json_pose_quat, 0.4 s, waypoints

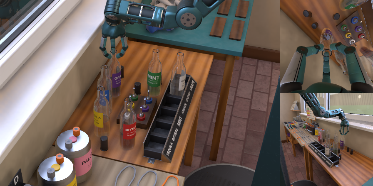R 572 85 203, 0 0 -100, -56 83 0, 21, tips 0 -18 152, 17 10 152, -16 9 152. Base. Camera -208 1405 1174, 36 -71 -60, -88 -46 3
{"arm": {"position": [0.572, 0.085, 0.203], "rotation": [0.000, -0.291, 0.957, 0.002], "gripper": 0.021, "thumb": [0.000, -0.018, 0.152], "index": [0.017, 0.010, 0.152], "middle": [-0.016, 0.009, 0.152]}, "base": [0.000, 0.000, 0.000]}

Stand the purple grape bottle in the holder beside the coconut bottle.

{"arm": {"position": [0.563, 0.067, 0.267], "rotation": [-0.001, -0.303, 0.953, 0.001], "gripper": 0.007, "thumb": [0.000, 0.008, 0.136], "index": [-0.015, -0.008, 0.128], "middle": [0.018, -0.011, 0.125]}}
